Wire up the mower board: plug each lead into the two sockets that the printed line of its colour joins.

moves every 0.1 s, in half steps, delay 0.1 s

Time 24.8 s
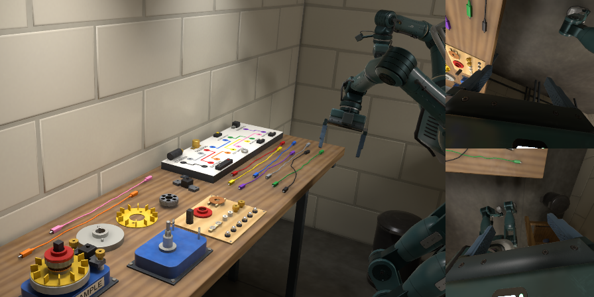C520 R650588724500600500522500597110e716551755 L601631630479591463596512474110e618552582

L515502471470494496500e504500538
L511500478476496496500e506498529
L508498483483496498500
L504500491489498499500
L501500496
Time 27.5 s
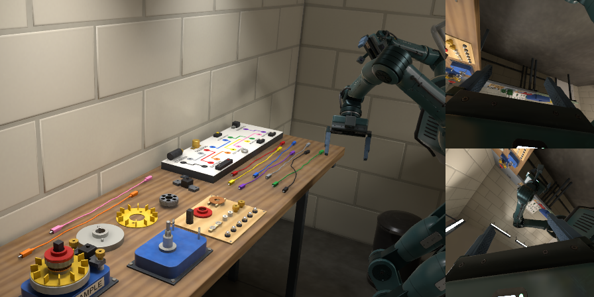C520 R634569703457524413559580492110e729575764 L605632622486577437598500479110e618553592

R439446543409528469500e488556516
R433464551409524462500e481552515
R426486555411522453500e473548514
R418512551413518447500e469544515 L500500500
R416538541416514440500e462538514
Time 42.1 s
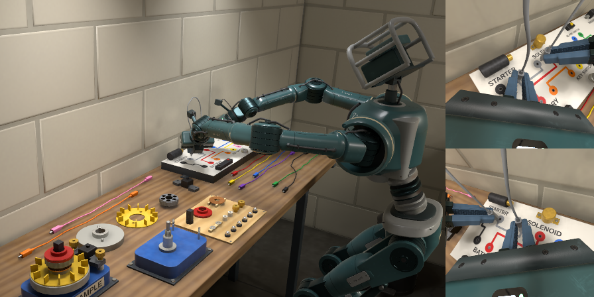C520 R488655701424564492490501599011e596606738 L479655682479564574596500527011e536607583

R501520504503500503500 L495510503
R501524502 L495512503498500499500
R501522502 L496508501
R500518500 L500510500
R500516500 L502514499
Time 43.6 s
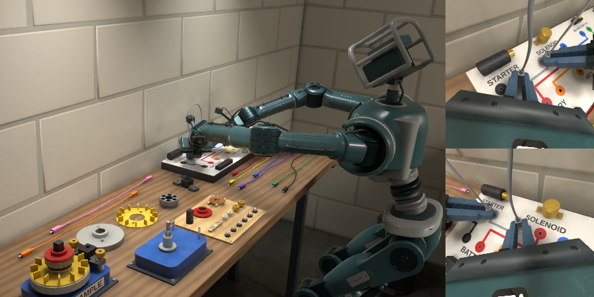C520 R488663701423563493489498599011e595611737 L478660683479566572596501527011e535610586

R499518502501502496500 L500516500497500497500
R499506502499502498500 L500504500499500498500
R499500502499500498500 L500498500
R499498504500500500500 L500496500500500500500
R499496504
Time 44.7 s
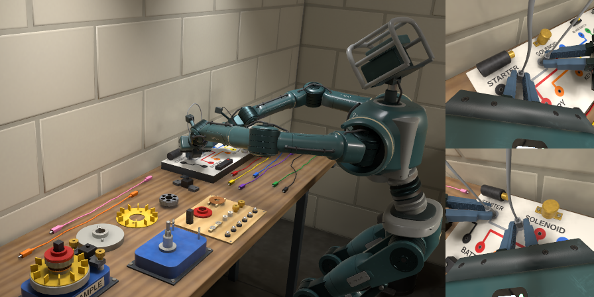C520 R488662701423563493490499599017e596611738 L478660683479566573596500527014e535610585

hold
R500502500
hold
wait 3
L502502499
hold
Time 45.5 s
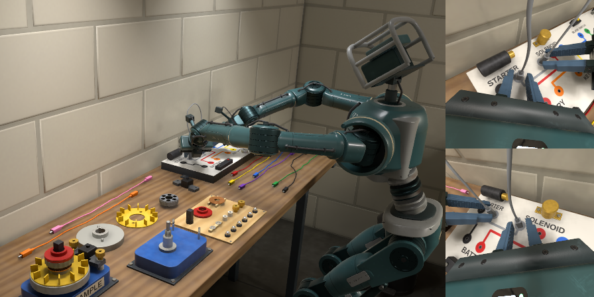C520 R488662701423563493490499600026e596609738 L478660683479565573596500527026e535609585

hold
hold
R517490502502498499500 L506488484498502501500
R534478503503498497500 L513478470494502502500
R543474505508494485500 L520474466484506502500
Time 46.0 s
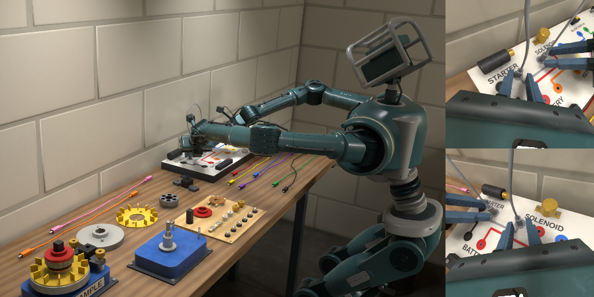C520 R490661701423564493489498599026e597609739 L479658680480566572596500527026e536609584

R545480505514490474503 L523480469472510503503
R543486507516486469500 L523486471464512504500e507452511
R545488507516484467504 L526486472464514504503e507452517
R548490510516486467500 L532488473464514504500
R553488513518486468500 L536490474464514504500
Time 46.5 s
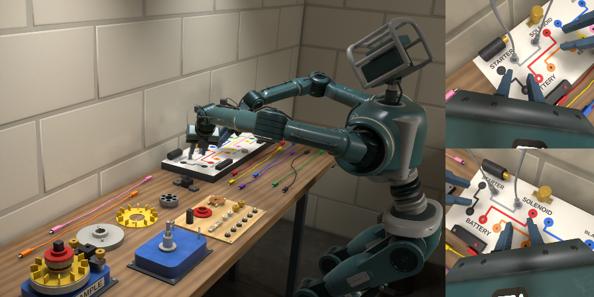C520 R503656703442582495478490597030e599601741 L486653672484583553598509515030e538598583

R560490517518486468500 L542490472464514504500
R567490519516488469503 L550490470464512504503
R575490524516488467500e514470507 L558492468464512504500
R584492527518486466500 L565492466466514503500e510478497
R593492531518486468500 L573492464466514503500
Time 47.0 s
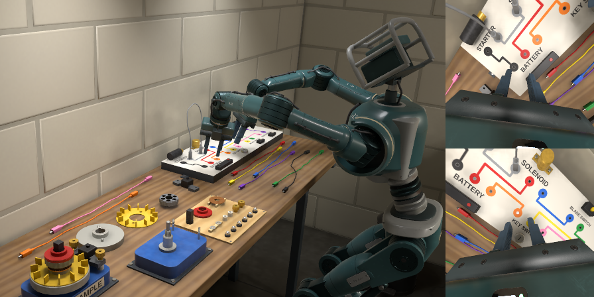C520 R521653708470595504462484591033e602594743 L500651664486596525599515498033e541589585

R601494537518486468503 L581494462464512504503
R608494541518488468500 L587494462464512504500
R610496541516488467500e537474529 L589496462466512503500e515464510
R611498543516488467500e539474529 L592500463466512503500e517462516
R611500543516488469500e539480529 L592502465466512503500e514466523
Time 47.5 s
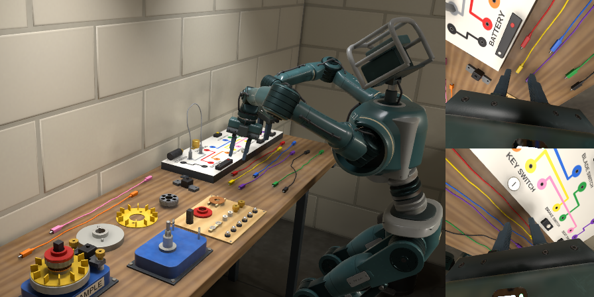C520 R546651717495599516447484583036e611587750 L521650655483599497597516483036e544581585

R611502545518488468500e536484528 L592504465465514501500e513468532
R611504545518488468500e536488526 L592506465465514501500e511468541
R605508542518488466500e530492521 L588512466465512501500e510470553
R600514540518488466500e523496517 L583514470463512502500
R586516537518488468500e513500511 L574518474464512504500
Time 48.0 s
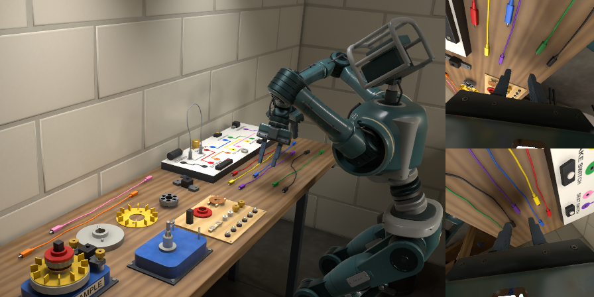C520 R579652729523591534432490573036e621583757 L548652644478591465593510465036e548572594

R575520534516488469500e503504505 L565522479466512503500
R558524524513490472500 L549526483471512501500
R544526517513492478500 L538528486477510500500
R526526512508494485500 L523526492485506500500
R514524505504496493500 L514524496494502500500
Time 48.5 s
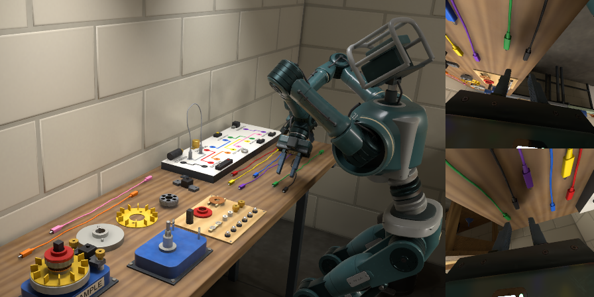C520 R595658736540578548424499565036e622584759 L562658639471578444589501454036e550570616

R507518502 L506518498
L502510499500500500500
R500502500
hold
hold
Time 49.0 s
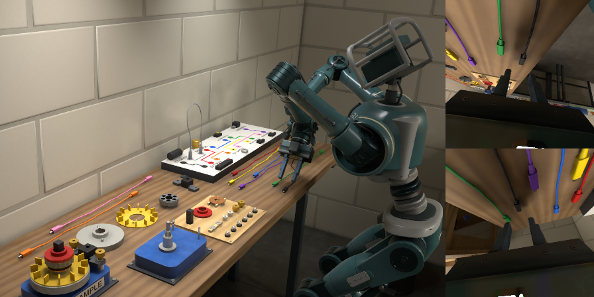C520 R597661737541577550423500564036e621586759 L563662638470577443589500454036e549573620

hold
hold
hold
L498498501
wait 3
R498508501499500498485 L502508499498498501485
R499516502 L502518499
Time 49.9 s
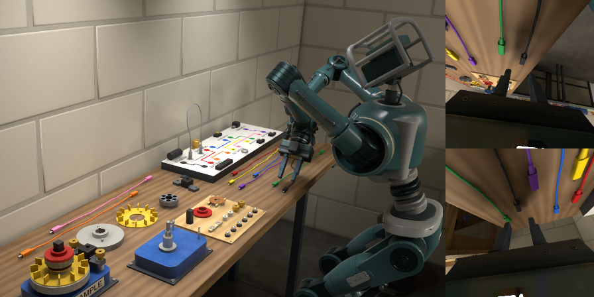C520 R597661737541577550423500564036e621586759 L563661639470577443589500454035e549573620

R499526502 L500528500500498500500
R499530502 L500532500500498500500
R498530501 L500532500
R500528500 L500530500
R500520500 L500522500
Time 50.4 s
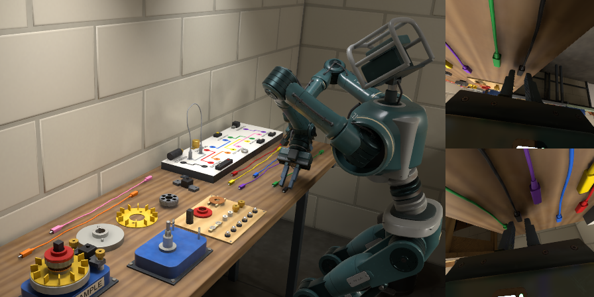C520 R596667737542576549423500564021e618590759 L563668638471576442590500455021e547577624

R500514500 L500516500
R500508500 L500512500
hold
hold
R500500500500500500479 L500512500503500497479
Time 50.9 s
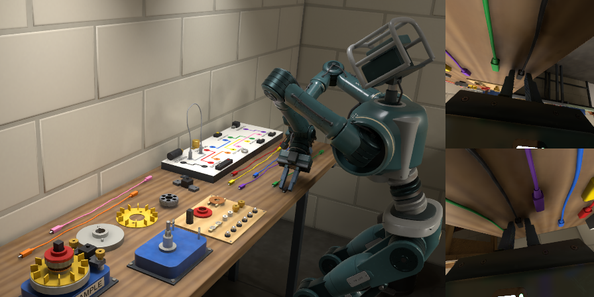C520 R596671737541576549423500564021e617592759 L563671638471575441590500455021e546579626

hold
hold
hold
hold
hold
R495482497499500502500 L498494499506500498500
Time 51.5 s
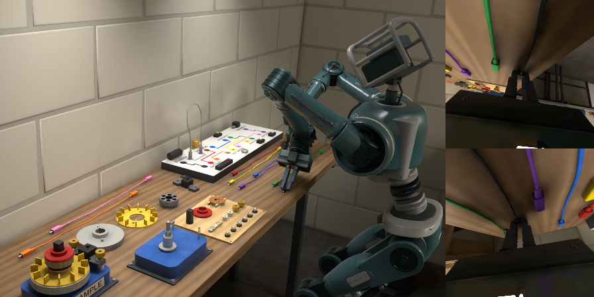C520 R597671737541576549423500564011e617592759 L563671639471576441589500455011e546579626

R490464492493500506500 L495476497510500497500
R487462491485500514500 L489466497521498494500e503468427
R483470492479500522500 L482468496531498492500
R475476490474500528500e548484526 L479474497535498493500
R470478487474500528500 L477478498538498494500
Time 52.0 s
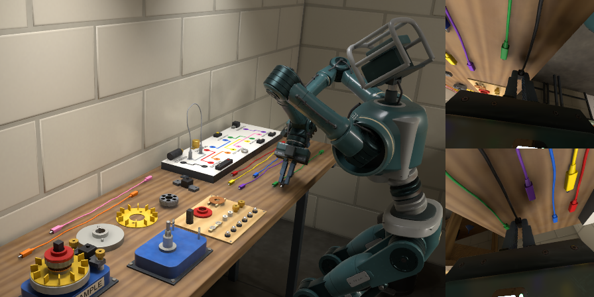C520 R593663736531587539423498564011e624589763 L560664638475587457590504457011e546574611

R467480486474502528500 L473480499538498494500e502522375
R463482485474502528500 L468482498537496492500e498550370
R456484483474502526500 L463484500537494492500e505558379
R451484478474502526500 L459484501537494492500e513566387
R446484475474504528500 L457484503535494493500e516574398
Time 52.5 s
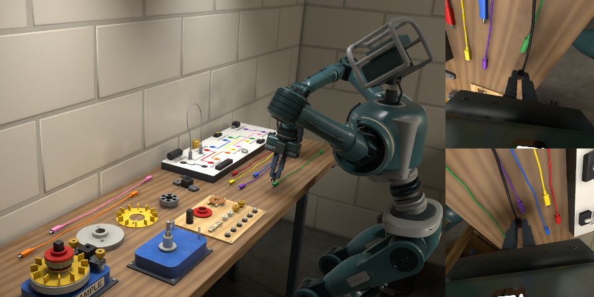C520 R583658731507598516425495566011e635588769 L551659638482598490592513463011e547582577

R441484472474504528500 L453486502535494491500e522570413
R436484471474504526500 L447488504535494491500
R430486469472504526500 L443488505537492490500
R424486464472504528500 L441488505537492490500
R419486462472504528500 L438486508536492488500
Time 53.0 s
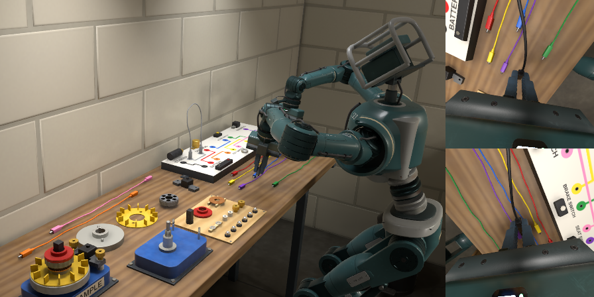C520 R565654724483598492429494570011e636593772 L537655639491597522595515474011e553599555

R415486452472504526500e471518491 L431488514536490488500
R412488443474504526500e461518486 L427490522534490489500
R412490433474504526500e453518479 L428490532534490489500
R411492424473506524500 L428488542532490489500
R413494422473506522500 L431492545532490489500
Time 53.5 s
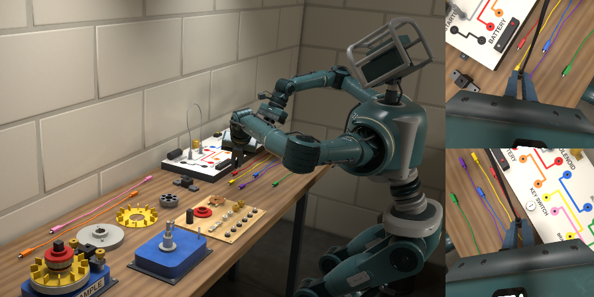C520 R542651709459586470433495574011e627598769 L518651645498585553599511487011e555606550

R412494418475504523500 L430494548532490487500e471498532
R414496419477504523500 L432494549530490488500e471494537
R414498419477506521500 L433494551526490489500
R415502423481506515500e439526442 L428498548520490490500
R414504426488506509500e435516426 L421502546513488494500
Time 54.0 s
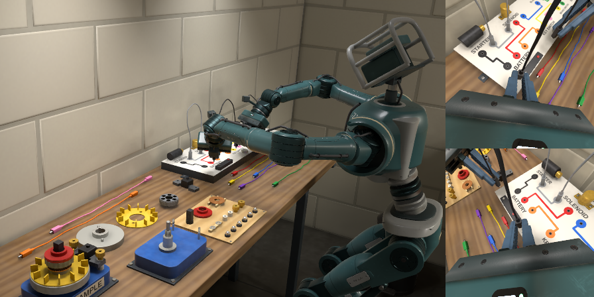C520 R520650689444570456437499578011e611606758 L501649657500570572600503497011e547605560

R412510428495506503500e433518412 L417504545508488498500
R416514433499506502500e440524408 L419508545502488499500
R429520444500506500500e452526413 L430516541500488500500
R444524459e466524426 L445520535501490502500e475524554
R463524479 L463520522
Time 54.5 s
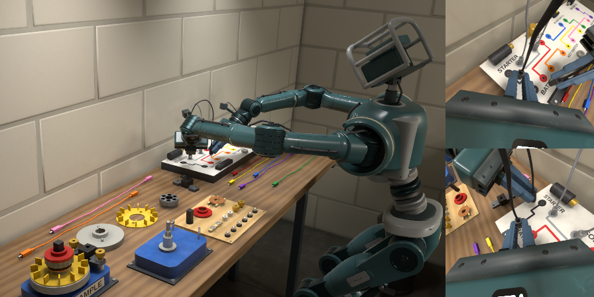C520 R496653670438565455441501581011e595612736 L478652670494565576600499509011e538607578

R477520492 L476520513
R487512499 L489512507
L497504503
R500502500
L500500500
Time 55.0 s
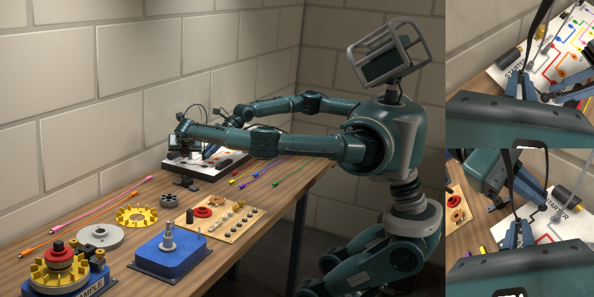C520 R492657669438565455442501581011e592617728 L473655672492564576600500510011e535612584

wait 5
R502498499
hold
R500500500
hold
hold
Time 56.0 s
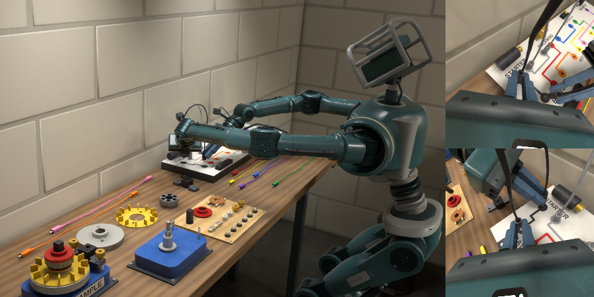C520 R492657669438565455442500581011e592616729 L473655672492564576600500510011e535612584

R503506497501502502500 L500506500
R505514497 L499510502
R504516499501500502500 L499510502
R502514499 L500508500
R500514500 L500510500
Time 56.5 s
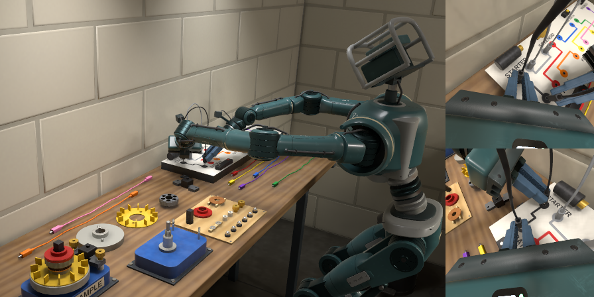C520 R493660668437564456442499581011e592617729 L473657673492564576599500510011e535612585

R500516500 L500514500
R498518501502500499500 L500516500
R500522500 L500522500498500499500
R500530500503500495500 L500532500493500498500
R500536500504500493500 L500540500491500498500
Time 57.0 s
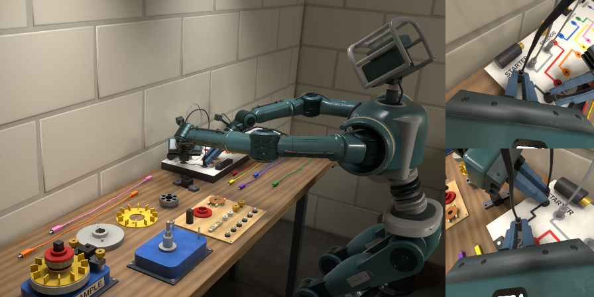C520 R492662668436563456442499582011e592619729 L473659673492564576599501510011e535614585

R500534500 L500540500
hold
hold
hold
R500516500503500495500 L500516500497502497500
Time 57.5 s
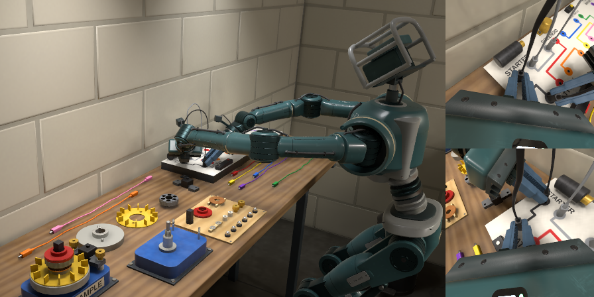C520 R492663668437564456442499582011e592620728 L473660673491565576599501511011e535615585

R500506500501500498500 L500506500499502496500
R500500500 L500500500499500498500
R500498500500498500500 L500498500
R500496500 L500496500500500500500
R500496500500500500500
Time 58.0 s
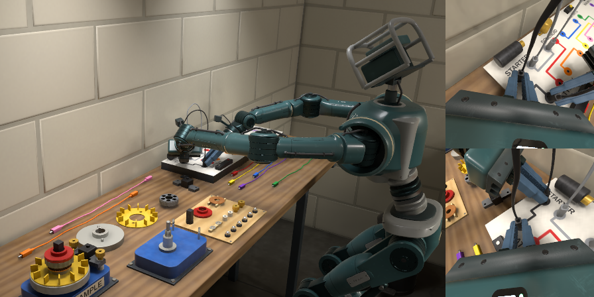C520 R492663668437564456442499581011e592620729 L473660673492565576599500510011e535615585

hold
hold
R500496500498500501515 L502496499500500500515
hold
hold
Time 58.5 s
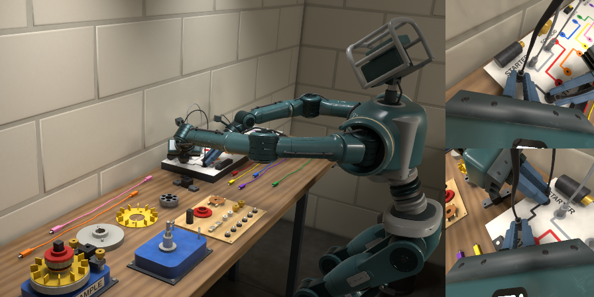C520 R492663668437565456442499581011e592620729 L473660673493565576599500510015e535614585

L500504500
hold
hold
L500500500
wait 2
R516490506 L505488486
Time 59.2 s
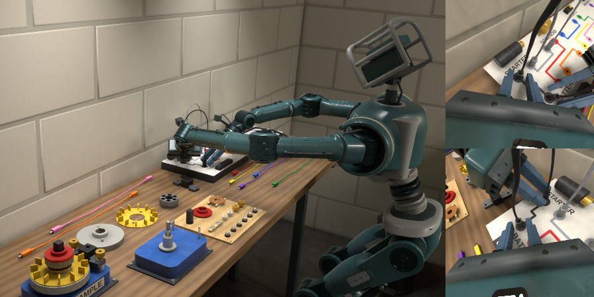C520 R492663668437564456442499581026e592620729 L473660673493565576600500510026e535614585

R532476512503500497500 L511476472498500501500
R544468517512498491500e512448528 L519468464486504504500
R550472516520494482503e510440514 L526470466475510507503
R550476518525494477500 L529474469467512507500
R550480518524494475500 L530478473465510507503
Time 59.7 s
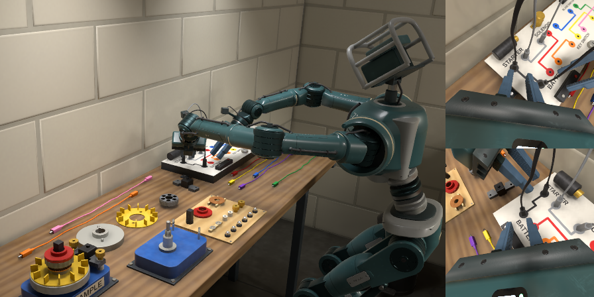C520 R501657671442571460440497580029e595610735 L477654666493572570600503506026e537609579

R555482519524492475500 L533480475465510507500
R560482523524492475500 L539480475465512507500e511454501
R569482527527492476500 L545480475465512507500e513454501
R577482533527494476504 L552482478467512509504e514456498
R586482541524494475500 L558484478467512509500
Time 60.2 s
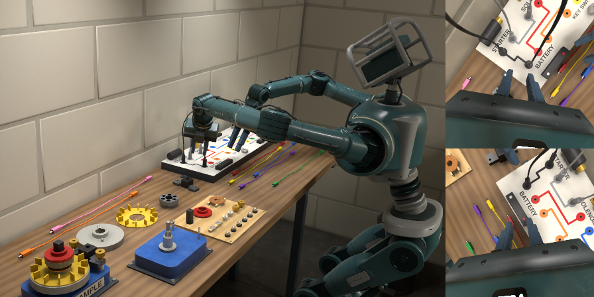C520 R519651678465591478434492575029e597598735 L489648659493591541599511492033e540597579

R591484546524494475500 L563484479467510507500
R594486549525494477500e532458527 L567486480467510507500
R596488551523494477503e537458529 L570488481469510506500
R597490555522494480500e540466535 L570490483472510505500
R596494555520496480500e541474537 L569492486474508505503
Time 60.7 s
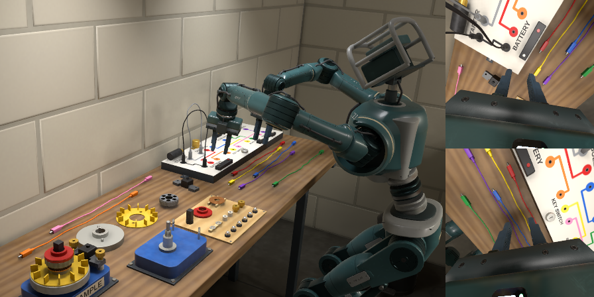C520 R544646691486599498428491569036e605587742 L507644653489599513597514479033e544587578

R596496555518496481500e543476536 L569494488474508505500
R596496557518496481500 L569496488474508505500
R597498559520496480500 L567498488474508505500
R594500558520496482500 L568500490474508505500e510468528
R595502560518496483500 L568502492474508505500e509466535
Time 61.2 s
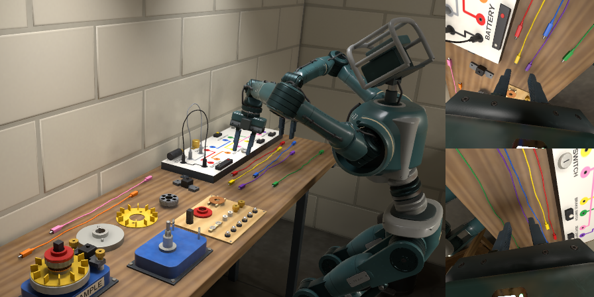C520 R570645706503599515424492565036e617581752 L525643650484598490594512468036e546579582

R595504562518496481500 L568504492474508505500e508470539
R591508561520494480500 L565508495474508505500e506472546
R591512561520494480500 L565512495474510505500e507474556
R589516563521496478500 L563518496472510505500e508476568
R585522564523496477500 L562524498469510506500
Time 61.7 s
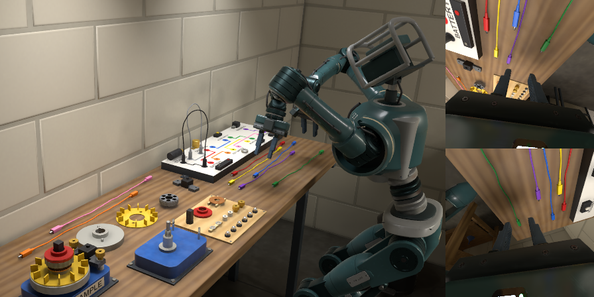C520 R596647722518593533420494560036e630579761 L544646648477592468590508458036e549571594

R574530561525494477500e518506514 L554532500469510506500
R564538555525494477500e502510508 L544538503469510506500
R543542544520496480500e489518505 L528546505474510505500
R523546533513498486500 L514548507482506503500
R509538518506498492500 L503540505490504501500
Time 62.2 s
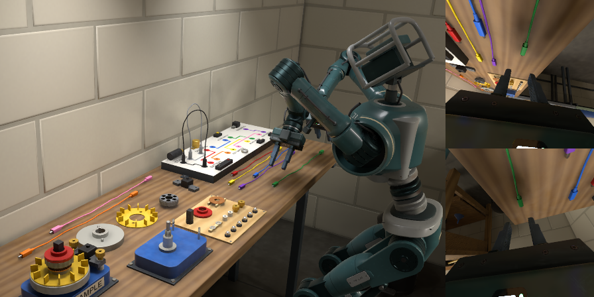C520 R612655736532580551417498555036e633582765 L555655648468579448586501449036e550570618

R501528510503498497500 L499528504496502501500
R497516505 L497516503
R496508501
L498502501
hold
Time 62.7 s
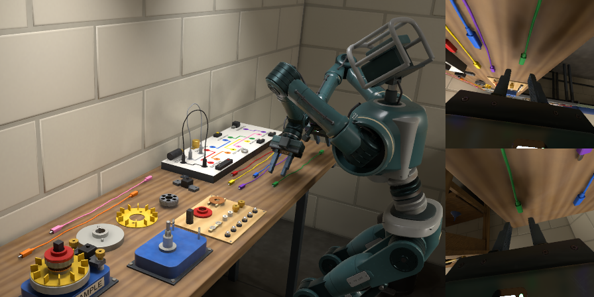C520 R612662739535577554416500554036e630586766 L555661649467577445585500448036e549574625

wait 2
R499506502500500500485 L502508499500498500485
R497514503 L502518499
R495522503499498498500 L500528500500498500500
R497526503 L499532498500498500500
R498526501 L499532498500498500500
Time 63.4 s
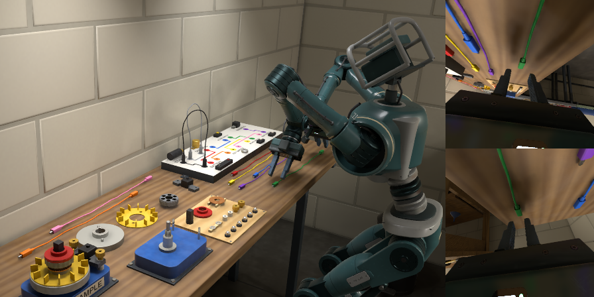C520 R612664740535577554416500554021e629587766 L555665649467577445586500449036e548576627

R498524501 L500530500e498512517
R500520500 L500524500
R500514500 L500516500
R500508500 L500514500
hold
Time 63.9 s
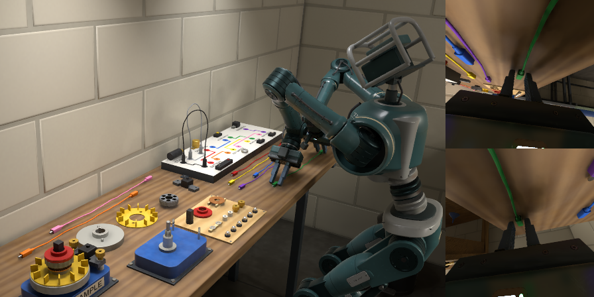C520 R612670740535577554416500554021e626591766 L555671649467576444586500450021e548579630

hold
R498500501500500500479 L500514500504500499479
hold
hold
hold
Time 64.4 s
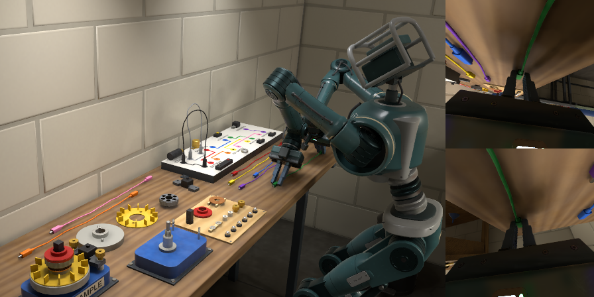C520 R612671740534577554416500554011e626591766 L556671648467575443586500450012e548579631

hold
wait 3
R496500501
hold
hold
hold
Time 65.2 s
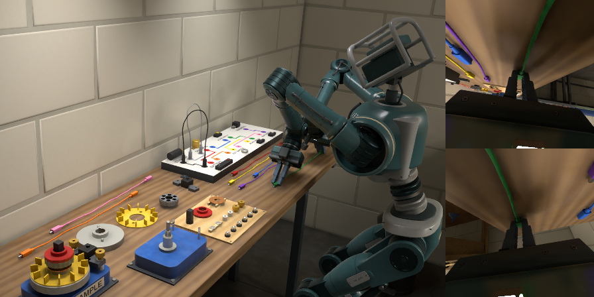C520 R612671740534577554416500554011e626591766 L556671648467576443586500450011e548579631

R494482502499500502500 L494496508506500498500
R490466503495500505500 L491478513512500497500
R487464506485500512500 L489468513522500496500
R484470509478500520500 L487470514532498496500
R478476512475500523500e579494531 L484476517536498496500
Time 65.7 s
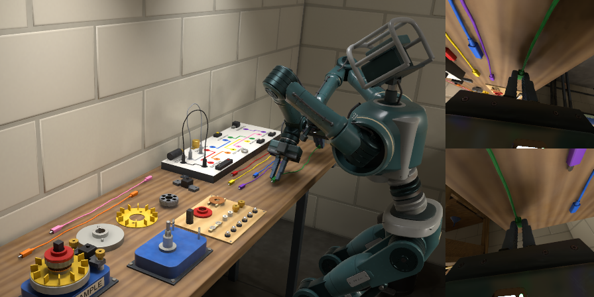C520 R609664741529583548416498554011e633588768 L554666651469583453587504450011e547576624

R476480513473502524500e578502529 L483480521539496498500
R473482514473502524500 L482482526539494498500
R469484515476502525500 L481482528538494496500
R465486516475502523500 L478484533538494496500
R463484516473504524500 L476486535536492496500e498510447
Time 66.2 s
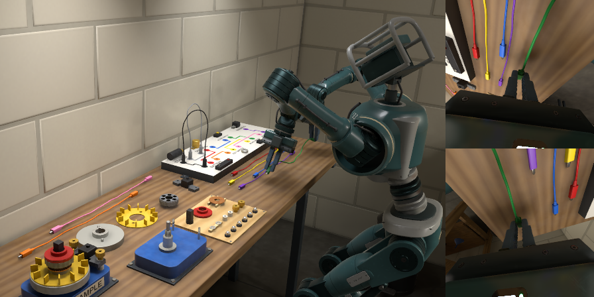C520 R603659744511595528417493556011e653590776 L550661657473594481589517457011e545574604

R460484519473504524500 L473486540536492496500e498512455
R458484522473504524500 L473486545538492494500e495516460
R454486521475504523500 L472486549538490494500e493520467
R452486521473504524500 L471488553536488495500
R448486524473504524500 L471488555535486493500
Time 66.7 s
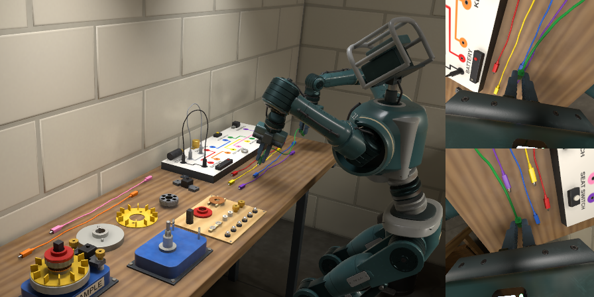C520 R591655750488599501422490561011e665597779 L542656670478596516593526474011e544578592

R445484525473506524500 L470488560537486492500
R444486523473506522500 L470488564535486493500
R442488522473506522500e499510502 L468488573535486491500
R438490517473506522500 L470490582535486491500
R436490509473506522500 L472490588535486491500e487516537
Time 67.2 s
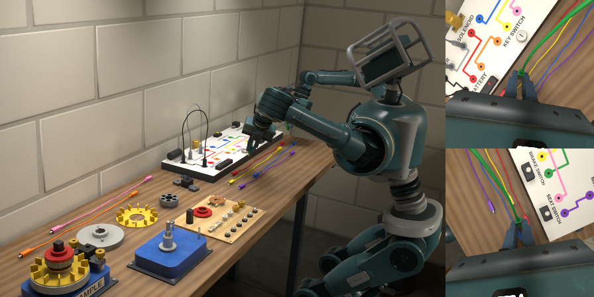C520 R575651757467592478427491568011e668602780 L533653688481588544597523496011e541585591

R435490503473508522500 L473490598534484489500e488516549
R435492499472508520500 L474490604534484487500e486522557
R434494495470506520500 L477490608534482487500e487524561
R436496492472506520500 L478492605532482487500e491526567
R436498492474508517500 L479494609527482486500e496528578
